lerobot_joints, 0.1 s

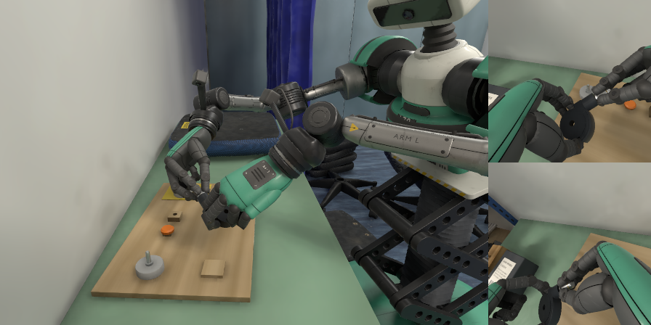R joints 89 10 -60 62 81 -51 60, 682 137 152, -25 82 -51, 95 12 -28, 1, tips 14 37 124, 24 51 126, 6 55 126, -10 41 59, -21 41 54. L joints 98 62 -80 110 53 -58 93, 643 185 124, 22 -45 -86, -90 -43 -1, 35, tips 13 -20 124, 23 -71 125, 7 -70 125, -10 -43 56, -22 -42 51. Torso joints 116. Camera 707 638 412, -20 -90 -39, -98 22 -2
{"right_j1.pos": 88.7, "right_j2.pos": 10.2, "right_j3.pos": -60.4, "right_j4.pos": 62.1, "right_j5.pos": 80.8, "right_j6.pos": -51.4, "right_j7.pos": 59.7, "right_grip.pos": 1, "right_thumb_x.pos": 14.1, "right_thumb_y.pos": 37.3, "right_thumb_z.pos": 124.4, "right_index_x.pos": 24.2, "right_index_y.pos": 50.7, "right_index_z.pos": 125.9, "right_middle_x.pos": 5.8, "right_middle_y.pos": 55.2, "right_middle_z.pos": 126.1, "right_ring_x.pos": -9.7, "right_ring_y.pos": 41.4, "right_ring_z.pos": 59.0, "right_little_x.pos": -21.4, "right_little_y.pos": 40.9, "right_little_z.pos": 53.8, "left_j1.pos": 98.0, "left_j2.pos": 61.7, "left_j3.pos": -80.4, "left_j4.pos": 110.4, "left_j5.pos": 52.6, "left_j6.pos": -58.2, "left_j7.pos": 92.7, "left_grip.pos": 37, "left_thumb_x.pos": 12.7, "left_thumb_y.pos": -20.2, "left_thumb_z.pos": 124.3, "left_index_x.pos": 23.4, "left_index_y.pos": -70.7, "left_index_z.pos": 125.2, "left_middle_x.pos": 6.8, "left_middle_y.pos": -69.8, "left_middle_z.pos": 125.2, "left_ring_x.pos": -10.0, "left_ring_y.pos": -42.7, "left_ring_z.pos": 55.5, "left_little_x.pos": -21.8, "left_little_y.pos": -41.5, "left_little_z.pos": 50.8, "t1.pos": 116.1}

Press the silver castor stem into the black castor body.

{"right_j1.pos": 88.7, "right_j2.pos": 10.4, "right_j3.pos": -60.4, "right_j4.pos": 62.2, "right_j5.pos": 80.8, "right_j6.pos": -51.5, "right_j7.pos": 59.8, "right_grip.pos": 0, "right_thumb_x.pos": 16.1, "right_thumb_y.pos": 46.3, "right_thumb_z.pos": 121.4, "right_index_x.pos": 22.5, "right_index_y.pos": 45.3, "right_index_z.pos": 124.1, "right_middle_x.pos": 6.3, "right_middle_y.pos": 48.6, "right_middle_z.pos": 122.3, "right_ring_x.pos": -9.7, "right_ring_y.pos": 42.4, "right_ring_z.pos": 57.1, "right_little_x.pos": -21.4, "right_little_y.pos": 40.9, "right_little_z.pos": 51.8, "left_j1.pos": 98.0, "left_j2.pos": 61.8, "left_j3.pos": -80.3, "left_j4.pos": 110.5, "left_j5.pos": 52.7, "left_j6.pos": -58.1, "left_j7.pos": 92.6, "left_grip.pos": 21, "left_thumb_x.pos": 15.7, "left_thumb_y.pos": -40.2, "left_thumb_z.pos": 119.3, "left_index_x.pos": 22.4, "left_index_y.pos": -60.7, "left_index_z.pos": 123.2, "left_middle_x.pos": 5.8, "left_middle_y.pos": -60.8, "left_middle_z.pos": 122.2, "left_ring_x.pos": -10.5, "left_ring_y.pos": -42.6, "left_ring_z.pos": 56.0, "left_little_x.pos": -21.4, "left_little_y.pos": -41.5, "left_little_z.pos": 50.8, "t1.pos": 116.1}
